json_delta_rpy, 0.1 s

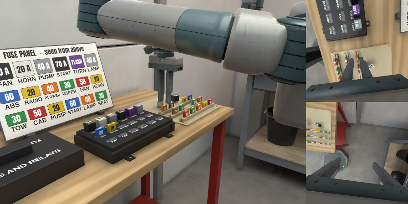R 412 -440 1155, 0 0 -100, 0 -100 0, 128. L 531 40 928, 0 0 -100, 100 2 0, 25. Base. Camera -34 766 1212, 62 -72 -31, -76 -65 1

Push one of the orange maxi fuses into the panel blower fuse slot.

{"left": {"position": {"x": 0.9, "y": -1.0, "z": -8.8}}}
